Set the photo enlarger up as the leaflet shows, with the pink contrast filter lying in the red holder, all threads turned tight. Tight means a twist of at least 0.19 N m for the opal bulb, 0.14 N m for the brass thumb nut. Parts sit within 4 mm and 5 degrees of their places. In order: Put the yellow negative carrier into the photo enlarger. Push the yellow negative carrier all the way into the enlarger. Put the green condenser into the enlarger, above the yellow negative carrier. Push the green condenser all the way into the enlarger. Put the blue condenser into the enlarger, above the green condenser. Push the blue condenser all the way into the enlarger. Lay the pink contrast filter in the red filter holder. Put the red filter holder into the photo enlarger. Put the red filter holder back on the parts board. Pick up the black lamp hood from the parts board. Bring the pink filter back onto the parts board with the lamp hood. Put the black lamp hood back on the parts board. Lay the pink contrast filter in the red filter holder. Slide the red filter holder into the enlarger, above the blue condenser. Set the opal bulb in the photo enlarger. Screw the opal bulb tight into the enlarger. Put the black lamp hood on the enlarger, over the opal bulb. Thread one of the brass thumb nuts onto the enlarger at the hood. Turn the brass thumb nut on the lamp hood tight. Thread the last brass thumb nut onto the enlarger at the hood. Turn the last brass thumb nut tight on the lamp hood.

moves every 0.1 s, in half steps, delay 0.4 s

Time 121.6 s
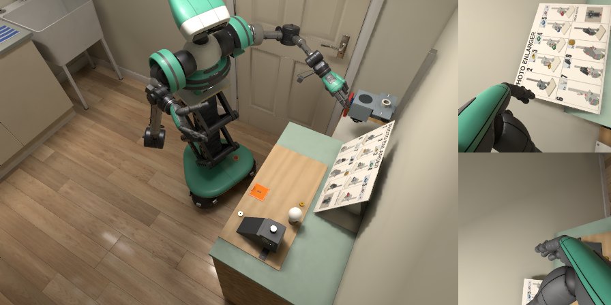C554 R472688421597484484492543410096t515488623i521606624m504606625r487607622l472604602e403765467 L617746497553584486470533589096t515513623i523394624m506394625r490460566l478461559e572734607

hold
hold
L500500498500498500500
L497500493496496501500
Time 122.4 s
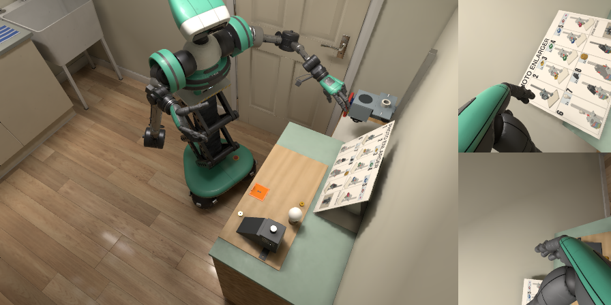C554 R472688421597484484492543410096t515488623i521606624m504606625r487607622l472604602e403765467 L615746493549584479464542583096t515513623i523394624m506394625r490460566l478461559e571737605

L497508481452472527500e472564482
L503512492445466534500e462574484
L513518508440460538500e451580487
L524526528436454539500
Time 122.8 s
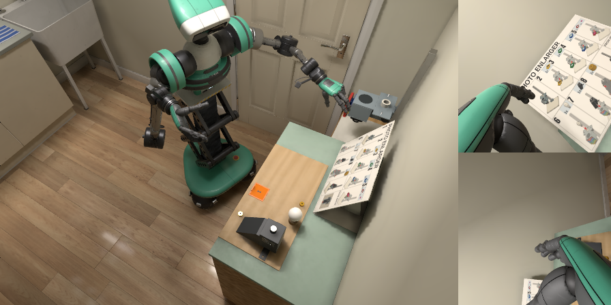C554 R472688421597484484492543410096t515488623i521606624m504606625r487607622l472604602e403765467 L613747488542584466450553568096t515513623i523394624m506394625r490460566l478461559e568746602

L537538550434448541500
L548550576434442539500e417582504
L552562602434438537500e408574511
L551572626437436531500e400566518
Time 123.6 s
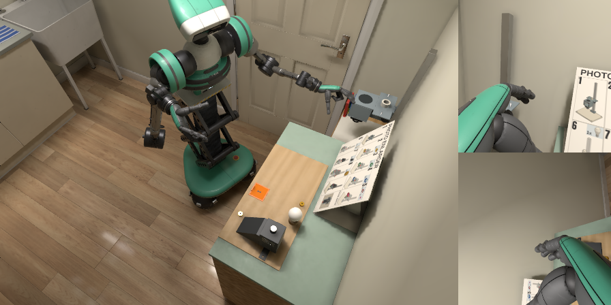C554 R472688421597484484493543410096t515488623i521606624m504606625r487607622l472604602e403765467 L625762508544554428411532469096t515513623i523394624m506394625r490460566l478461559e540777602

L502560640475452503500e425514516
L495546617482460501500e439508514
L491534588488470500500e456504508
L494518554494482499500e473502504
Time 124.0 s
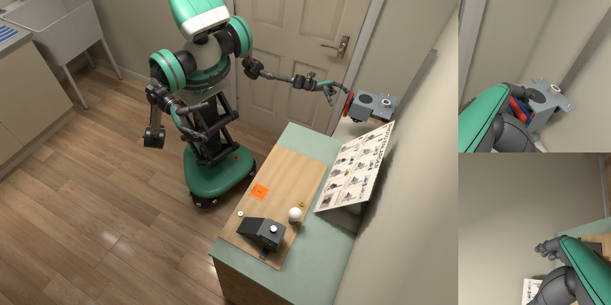C554 R472688421597484484493543410096t515488623i521606624m504606625r487607622l472604602e403765467 L631777541569539439431508428096t515513623i523394624m506394625r490460566l478461559e521784608

L499508524e488502500
L499502504500498500500e498502498
L500500498e502500498
hold
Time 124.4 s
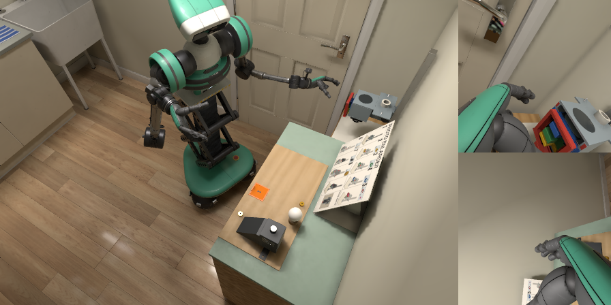C554 R472688421597484484493543410096t515488623i521606624m504606625r487607622l472604602e403765467 L631784561581534451448500414096t515513623i523394624m506394625r490460566l478461559e511785610

hold
hold
L505504497
L511510492
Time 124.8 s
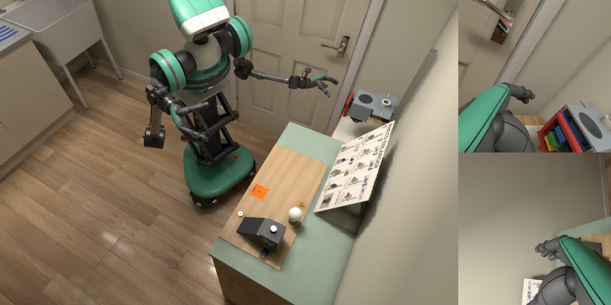C554 R472688421597484484492543410096t515488623i521606624m504606625r487607622l472604602e403765467 L631785562581534452449500414096t515513623i523394624m506394625r490460566l478461559e511785610

L522520485
L529528480502500502500
L535534479
L536534477502500502500e534500475
L536534477e534500475
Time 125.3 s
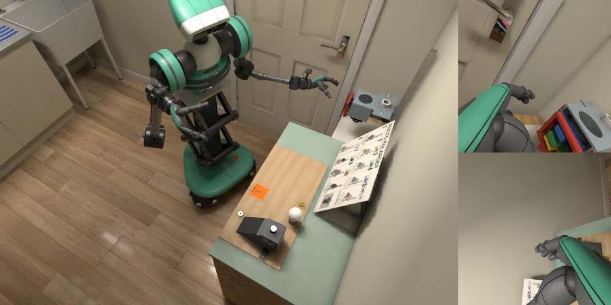C554 R472688421597484484492543410096t515488623i521606624m504606625r487607622l472604602e403765467 L633787560581534452449500414096t515513623i523394624m506394625r490460566l478461559e512785608

L533530479502500502500e530498474
L524524485e523498479
L516514490500500502500
L507508495
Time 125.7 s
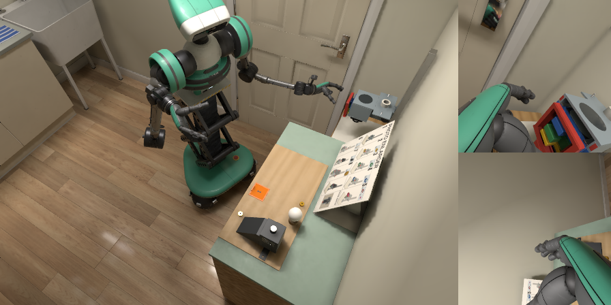C554 R472688421597484484492543410096t515488623i521606624m504606625r487607622l472604602e403765467 L639793556581535452449500414096t515513623i523394624m506394625r490460566l478461559e517786604

hold
L500500500
hold
hold
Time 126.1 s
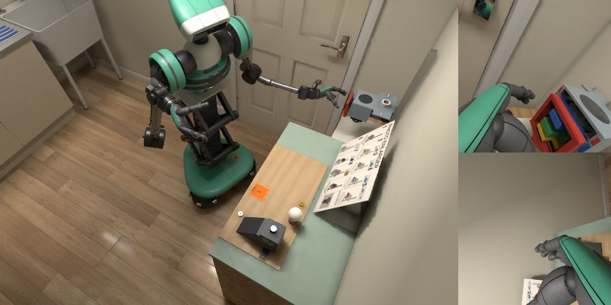C554 R472688421597484484492543410096t515488623i521606624m504606625r487607622l472604602e403765467 L644798553580536452449500414096t515513623i523394624m506394625r490460566l478461559e522785600

L502502498
L509504495
L516508490
L522510487
L524510485
L522510487
L520510489
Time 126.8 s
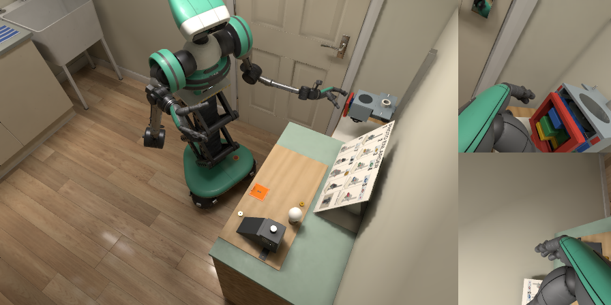C554 R472688421597484484492543410096t515488623i521606624m504606625r487607622l472604602e403765467 L645798552580536452449500414096t515513623i523394624m506394625r490460566l478461559e523785598

L516508490
L511504493
L507502495
L504502499
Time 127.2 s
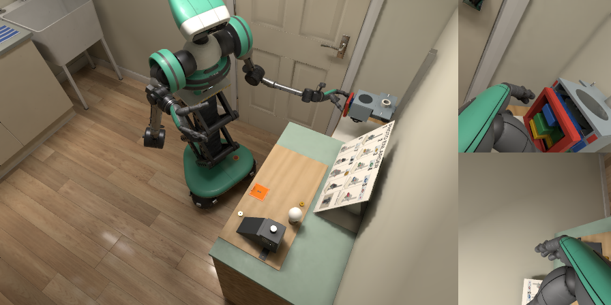C554 R472688421597484484492543410096t515488623i521606624m504606625r487607622l472604602e403765467 L650801549580536452449500414096t515513623i523394624m506394625r490460566l478461559e527784594

hold
hold
hold
Lt500495501i500509501m500505500
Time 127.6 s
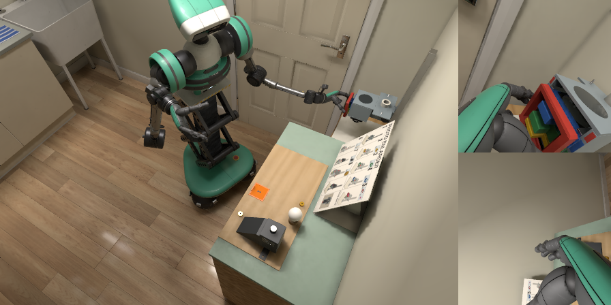C554 R472688421597484484492543410096t515488623i521606624m504606625r487607622l472604602e403765467 L652802548580536452449500414096t515513623i523394624m506394625r490460566l478461559e529784592

hold
Lt500495501i500508501m500505500
Li501501500m500505500
Lm500505500
Lm500505500
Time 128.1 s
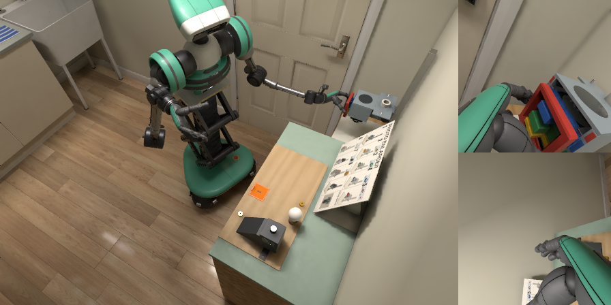C554 R472688421597484484492543410096t515488623i521606624m504606625r487607622l472604602e403765467 L652802548580537452449500414095t515509624i523401625m506397625r490460566l478461559e529784592

Lt500491502i500506501m500503500
Lt500476503i499513502m500509501r500500498l501499498
Lt501462502i499519502m500516500r500500497
Lt502458500i498522501m500519499l501499497
Lm500519499r500500497
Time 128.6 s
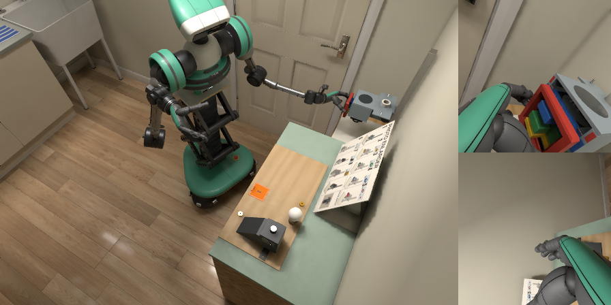C554 R472688421597484484492543410096t515488623i521606624m504606625r487607622l472604602e403765467 L652802548580537452449500414093t515509624i524401625m506401625r490460566l478461559e529784592

Lr500500497l500500498
Lm499520499l500500498
Lr500500497l500500498
hold
Lm500520499r500499497l500499498
L500498500
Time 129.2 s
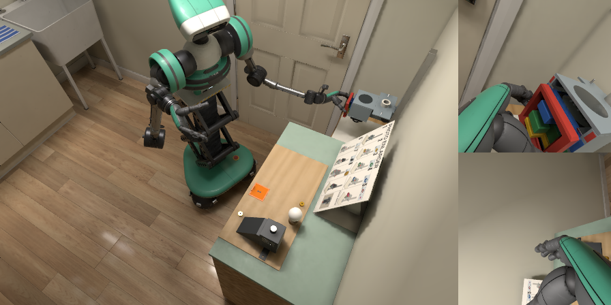C554 R472688421597484484492543410096t515488623i521606624m504606625r487607622l472604602e403765467 L652802548580537452449500414089t515505624i523402625m506402625r490460561l479460555e529784592

L498496502
L493496503r500499498l500499498
L489496505
L487498508
L484498510t501461500r499499499
L484498510
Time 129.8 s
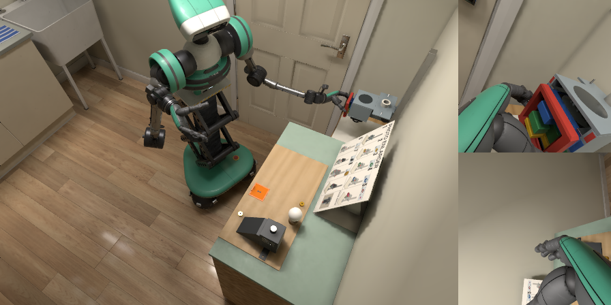C554 R472688421597484484492543410096t515488623i521606624m504606625r487607622l472604602e403765467 L652801548580537452449500414089t515505624i523402625m506402625r490459557l478459552e528784593

L484500510e492502517
L485498508
L484498510
L485498508
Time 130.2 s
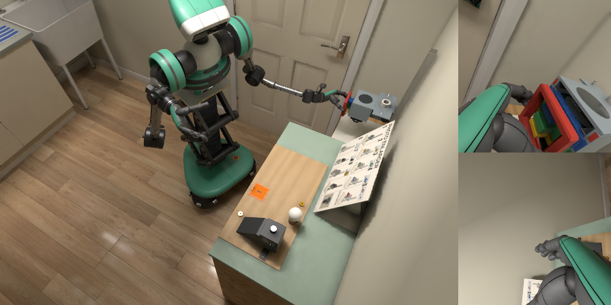C554 R472688421597484484492543410096t515488623i521606624m504606625r487607622l472604602e403765467 L649801550580537452449500414089t515506624i523402625m506402625r490458556l478458551e526785595

L480500511
L476498515
L471496516
L469496518
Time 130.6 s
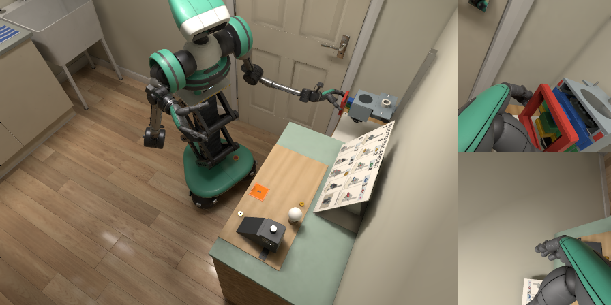C554 R472688421597484484492543410096t515488623i521606624m504606625r487607622l472604602e403765467 L646801551580537452449500414089t515506624i523402625m506402625r490458556l478458551e524785597

L471498516
L478498511
L487496506
hold
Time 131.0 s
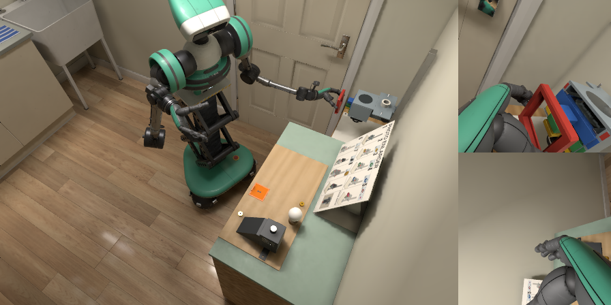C554 R472688421597484484492543410096t515488623i521606624m504606625r487607622l472604602e403765467 L640801555580537452449500414089t515506624i523402625m506402625r490458556l478458551e518786601

hold
hold
L499496496504502501500
L495492491508506501500
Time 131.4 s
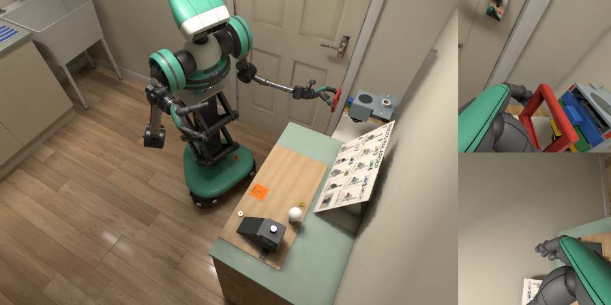C554 R472688421597484484492543410096t515488623i521606624m504606625r487607622l472604602e403765467 L637800556580537452449500414089t515506624i523402625m506402625r490458556l478458551e515786603

L490484482512510500500
L485480476516514498500e507494521
L482474469520518499500e512492526
L479470465524520499500e514490526
L477466460526520500500e517488525
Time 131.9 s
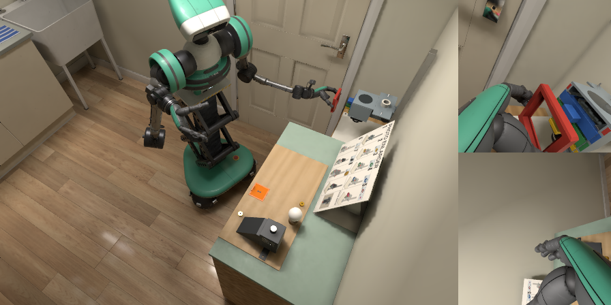C554 R472688421597484484492543410096t515488623i521606624m504606625r487607622l472604602e403765467 L636799555579539452447503415089t515506624i523402625m506402625r490458556l478458551e515786604

L477468460526522500500
L477470460526522502500
L478470458526522500500
L478470458526522500500
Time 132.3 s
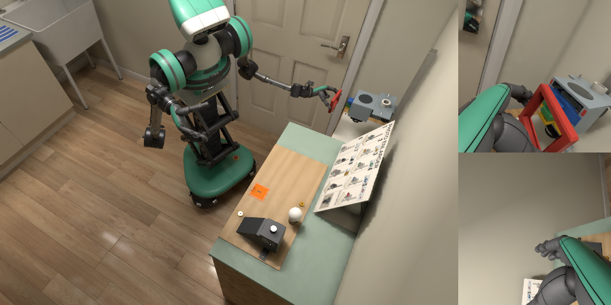C554 R472688421597484484492543410096t515488623i521606624m504606625r487607622l472604602e403765467 L632793547572547449436517426089t515506624i523402625m506402625r490458556l478458551e518784610

L478472458526522500500
L476474458526522500500
L476474456526522500500e537482511
L476476456526522500500e539480510
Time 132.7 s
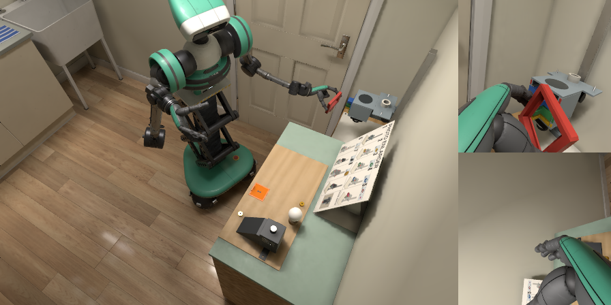C554 R472688421597484484492543410096t515488623i521606624m504606625r487607622l472604602e403765467 L627788539564557448425530441089t515506624i523402625m506402625r490458556l478458551e523781613

L476474456524522499500e540482504
L476476456524522499500e538484499
L476478456526522500500e539482494
L476478454526522500500e540482490
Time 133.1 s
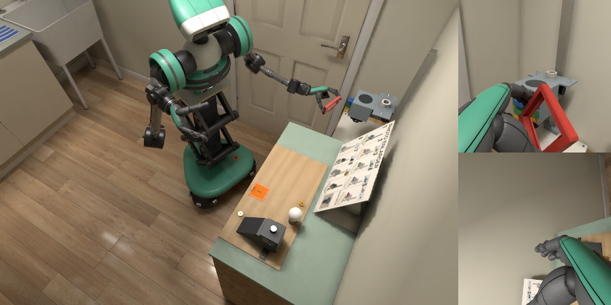C554 R472688421597484484492543410096t515488623i521606624m504606625r487607622l472604602e403765467 L622784531557565450418538457089t515506624i523402625m506402625r490458556l478458551e528779615

L474478454526522500500e540482486
L472482454526520500500e539484481
L472482454526520500500t501461500i499523502r500499500
L473484452526522502500
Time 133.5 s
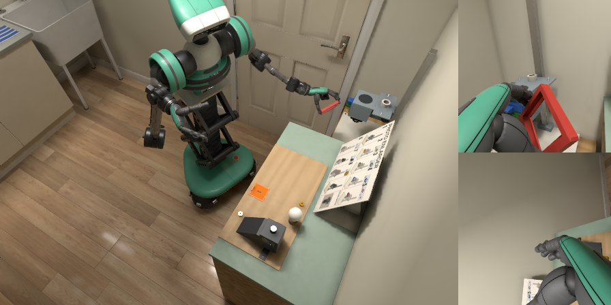C554 R472688421597484484492543410096t515488623i521606624m504606625r487607622l472604602e403765467 L616779521549575456413545480089t515506624i523402625m506402625r490458556l478458551e538775614

L473484450526522502500
L473486450526522500500
L473486450526522500500
L471488447526522500500
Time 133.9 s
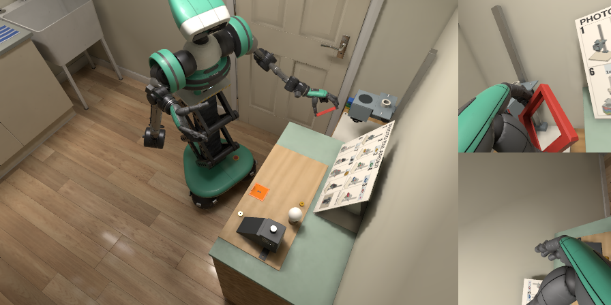C554 R472688421597484484492543410096t515488623i521606624m504606625r487607622l472604602e403765467 L611776513544582463412547499089t515506624i523402625m506402625r490457556l478458551e543772611

L469490447524522499500
L469492445524522499500
L469494445526522500500
L468496443526520502500e519484440
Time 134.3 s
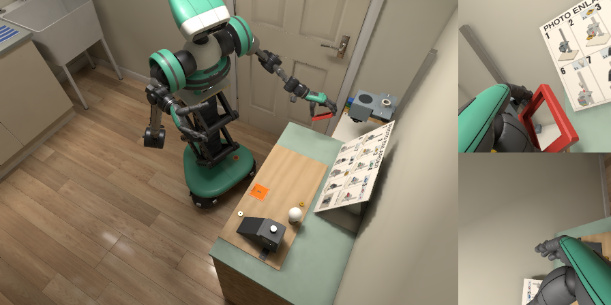C554 R472688421597484484492543410096t515488623i521606624m504606625r487607622l472604602e403765467 L605773502538589474414544525089t515506624i524402625m506402625r490457556l478458551e551769601

L468498441526520502500
L466498439524522499500
L464502438524522499500
L465504436524522499500
